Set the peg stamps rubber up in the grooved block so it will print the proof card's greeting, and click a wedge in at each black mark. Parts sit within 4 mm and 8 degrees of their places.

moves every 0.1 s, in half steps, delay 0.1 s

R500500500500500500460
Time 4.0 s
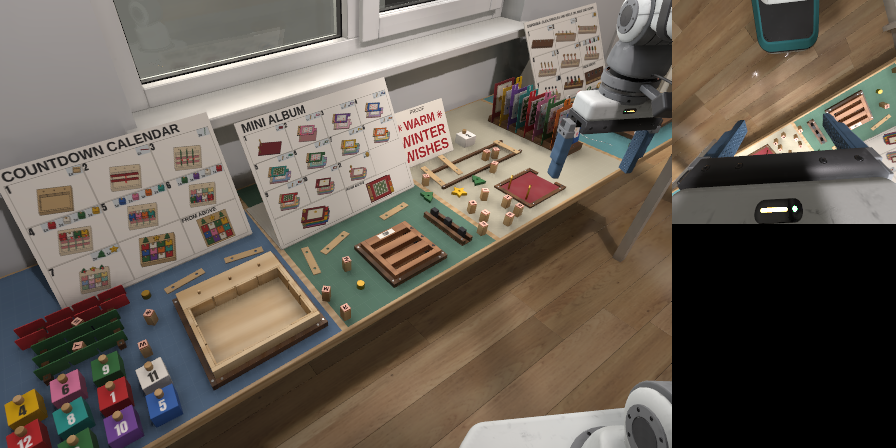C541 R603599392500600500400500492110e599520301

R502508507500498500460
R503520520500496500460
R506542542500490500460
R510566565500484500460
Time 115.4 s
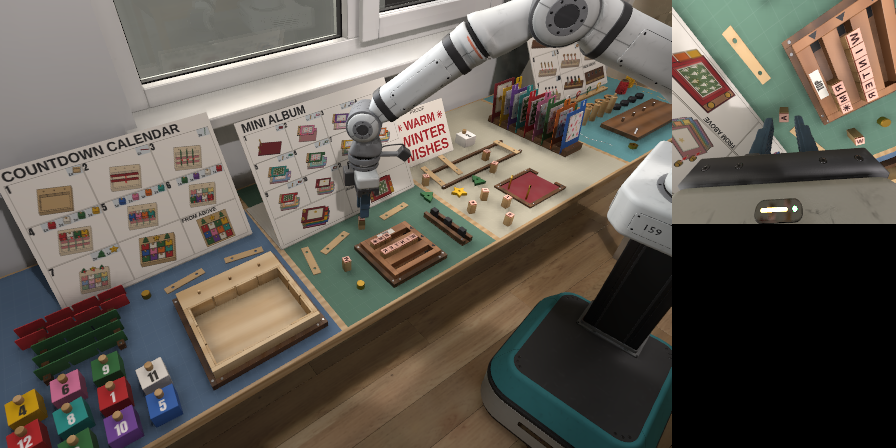C541 R515658444500600500511500401030e590546430

R500500500500504500500
hold
hold
R501510501500500500500
R501520501500502500500
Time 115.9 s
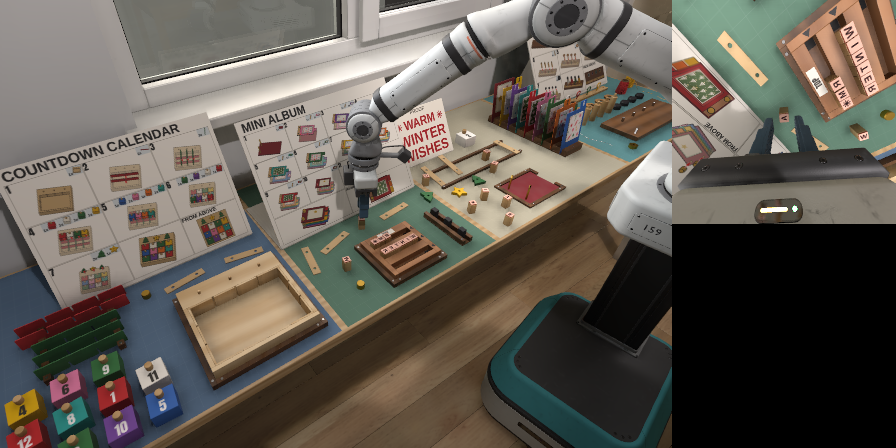C541 R515658444500600500506500400030e590546430

R501526501
R500524500500502500500
R500520500
R500518500
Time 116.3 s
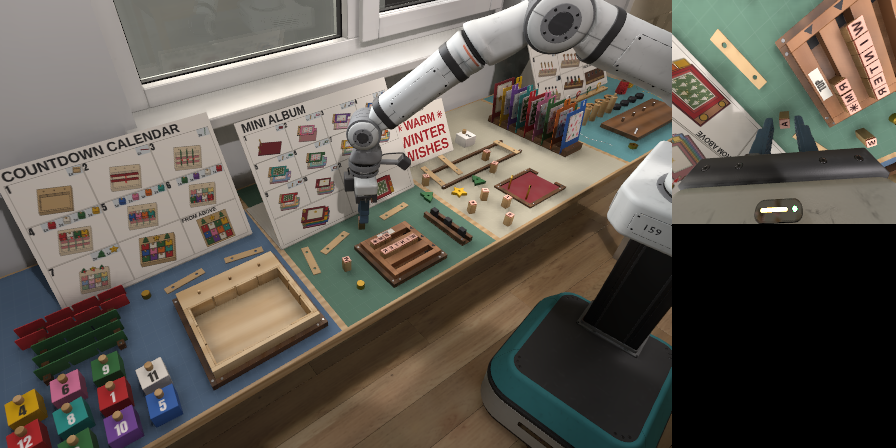C541 R515663445500600500505500400030e588549430

R500512500
hold
R500500500
R500500500500500500477
hold
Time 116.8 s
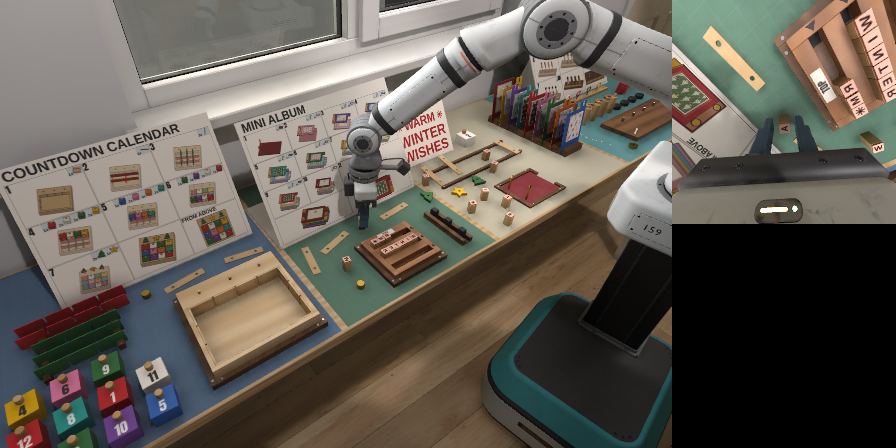C541 R515666445500600500505500400030e588550430

hold
hold
hold
hold
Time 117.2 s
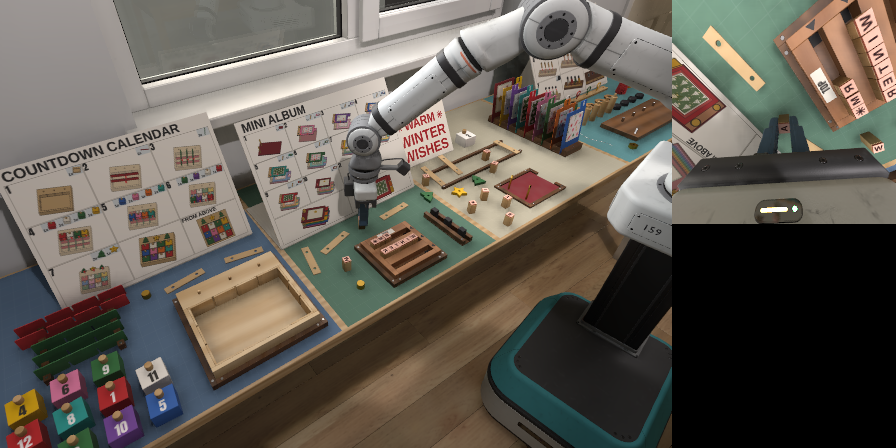C541 R515666445500600500505500400015e588551430

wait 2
R500484500
R500466500
R504442496500498500500
R511428491500492500500
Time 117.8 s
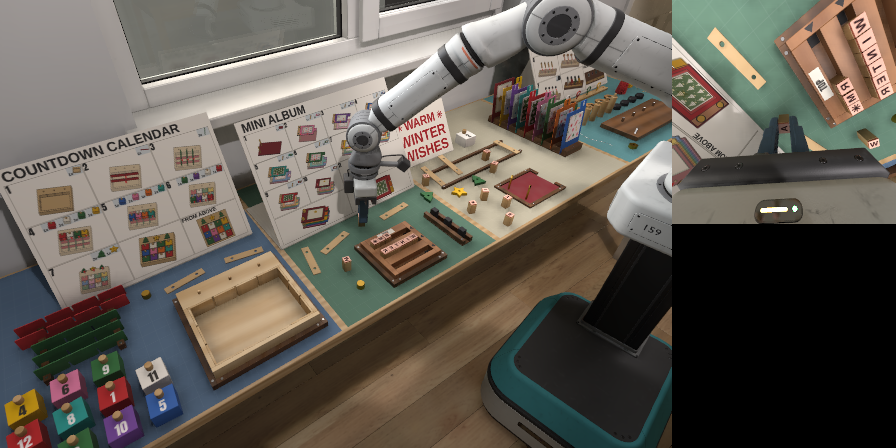C541 R515662445500600500505500400015e589548430

R526432475500474500500
R546454458500458500500
R560486444500446500500
R565512441500442500500
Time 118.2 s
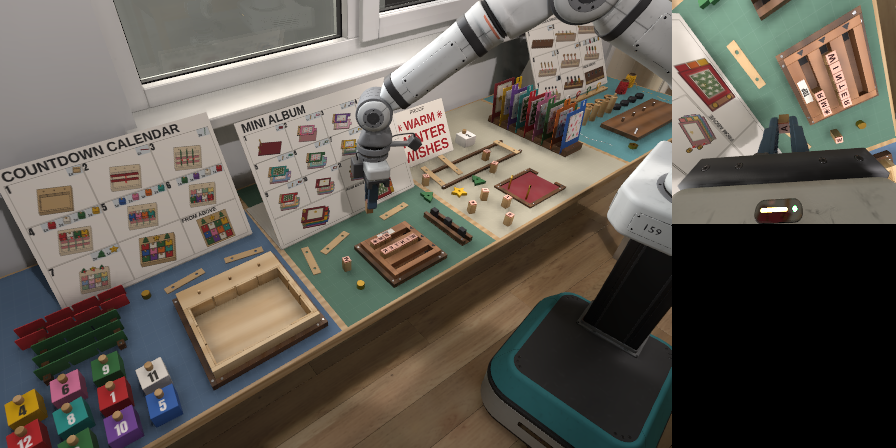C541 R521649439499600500523500403015e595535427

R553524454499454499500
R533524471499470499500
R514516486500486500500
R504506496
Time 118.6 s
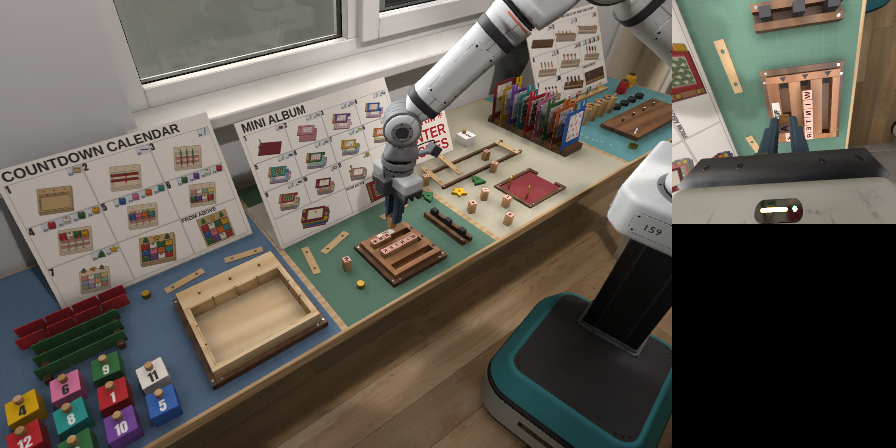C541 R532653429499600500554500416015e598529422

R500500500
hold
hold
R500504503
R500508503
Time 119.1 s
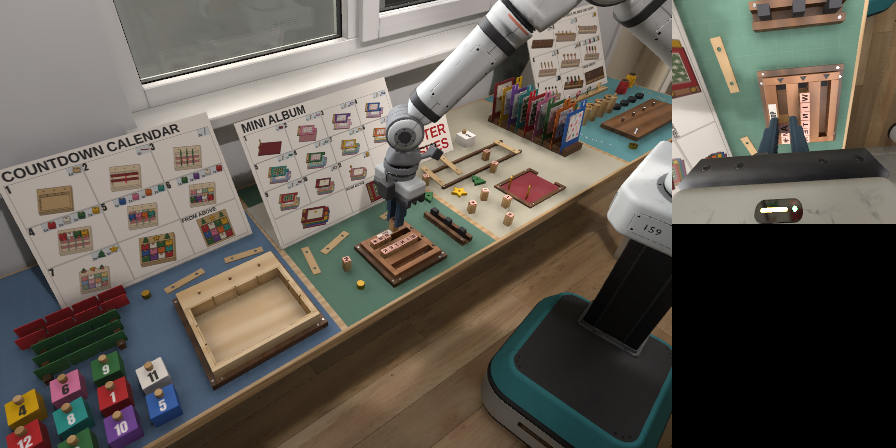C541 R533654429499600500556500417015e598529422

R500514503
R499516501
R500520500
R499522499
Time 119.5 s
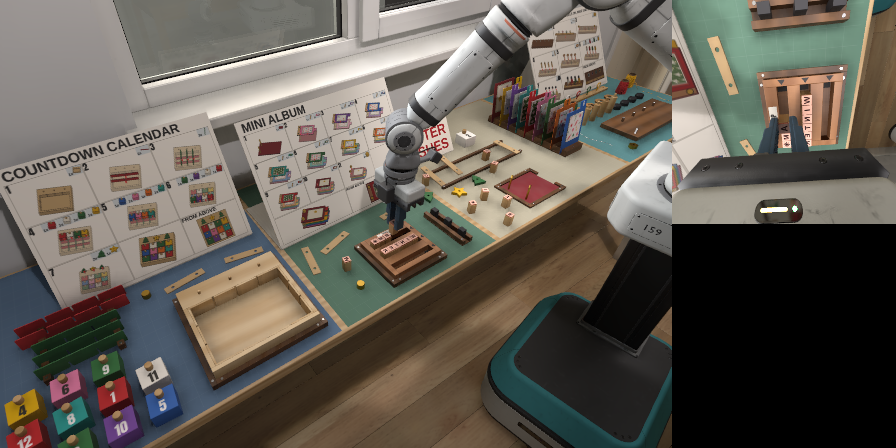C541 R532657429499600500556500417015e597531422

R499522499
R499522499
R500518500
R500514500
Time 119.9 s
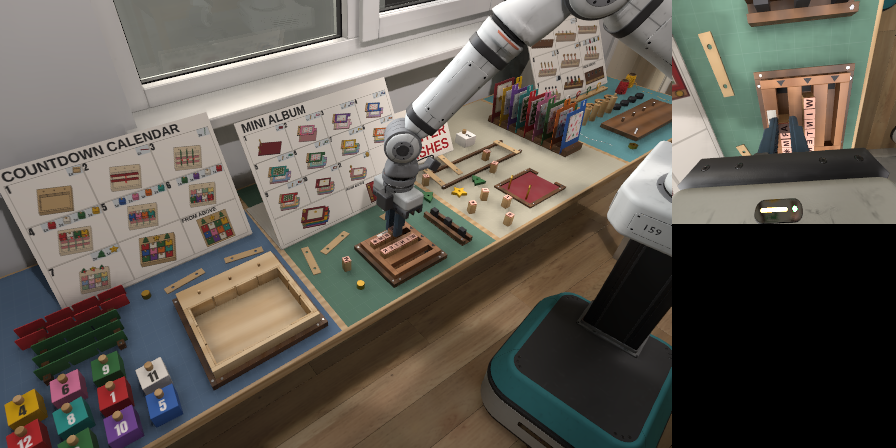C541 R532662429499600500556500417015e595534422

R500510500
R499506499
hold
R500502500
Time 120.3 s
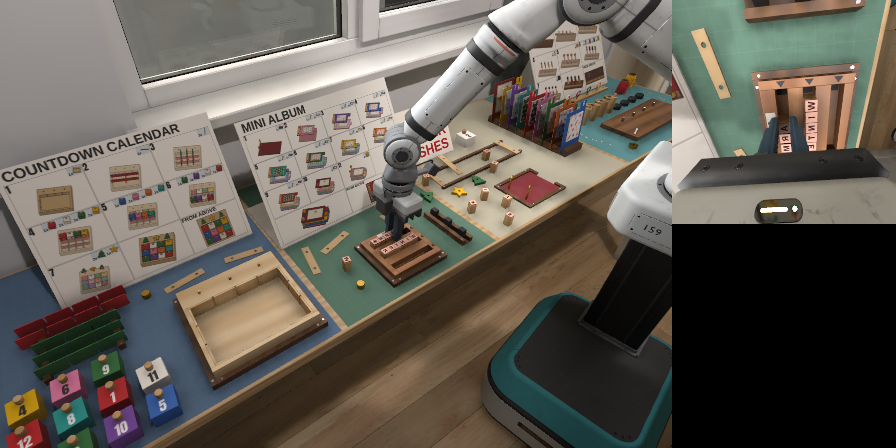C541 R532664429499600500556500417015e594536422

hold
hold
R500502500500500500512
hold
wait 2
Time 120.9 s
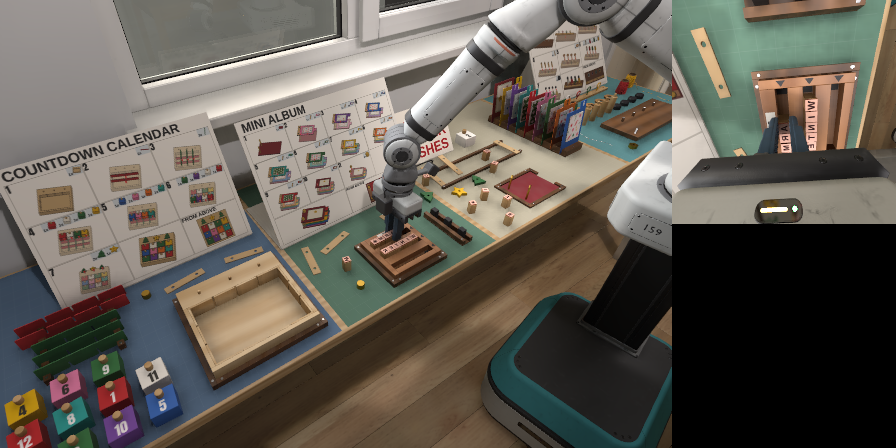C541 R532664429499600500556500417018e594536422

hold
hold
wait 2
R500484500
R500468500
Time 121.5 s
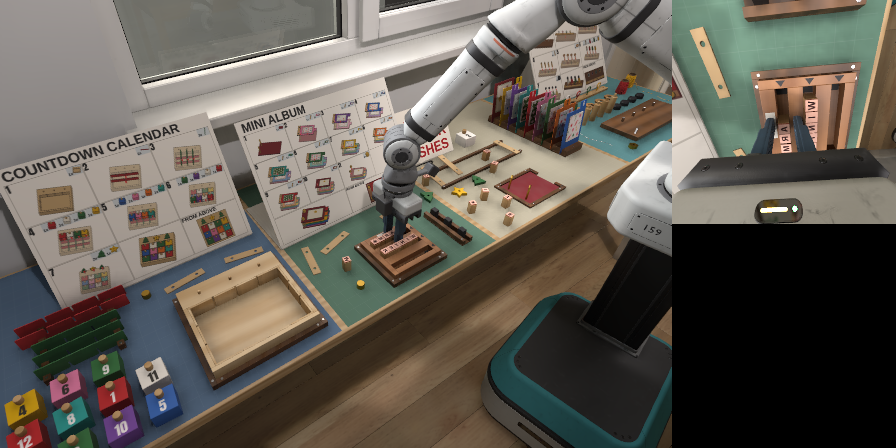C541 R532664429499600500556500417027e594536422

R497454497500508500500
R490450493499520499503
R479462485499540499500
R468484478500560500500
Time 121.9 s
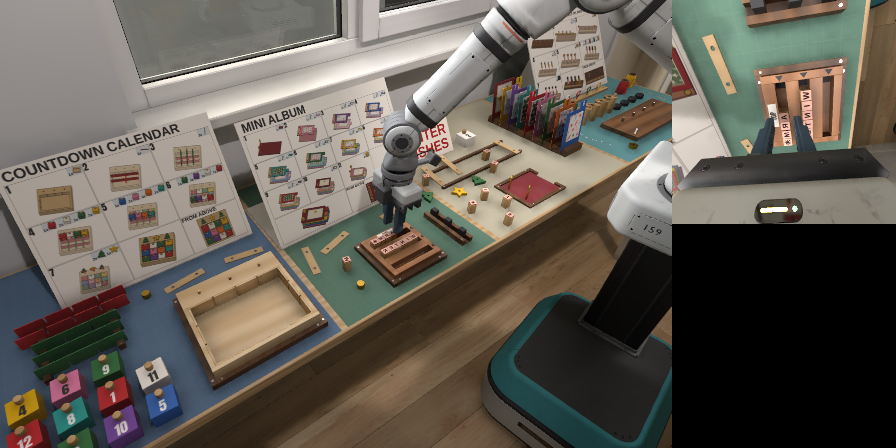C541 R531655428499600500550500413027e597531421

R457496470500578500500
R453500463499590499500
R451500461499596499500
R450502463500596500500
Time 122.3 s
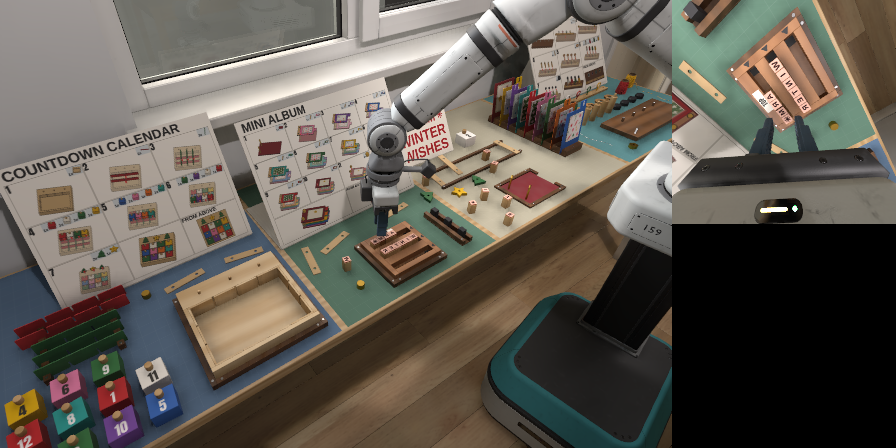C541 R522653422500600500496500400030e594535418

R450508463500596500500
R451514464500594500500
R457518467499584501500
R463518472499572501500
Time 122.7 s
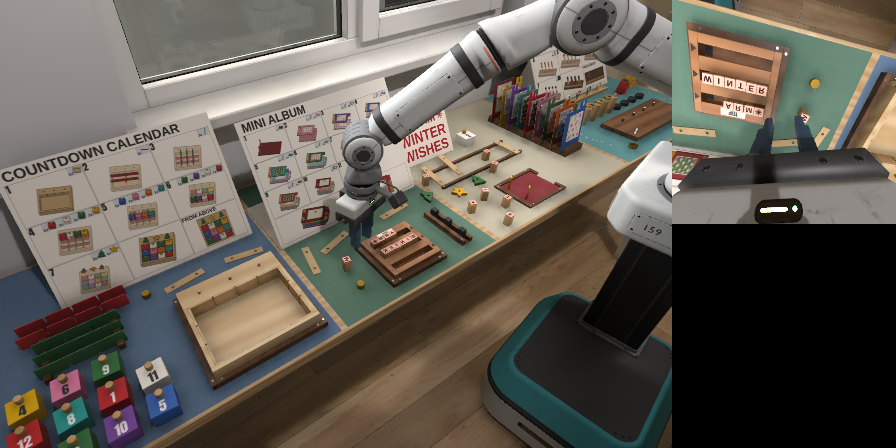C541 R511655414501600500431501428030e589545413

R474514481499552501500
R484510488500532500500
R493504496500514500500
hold
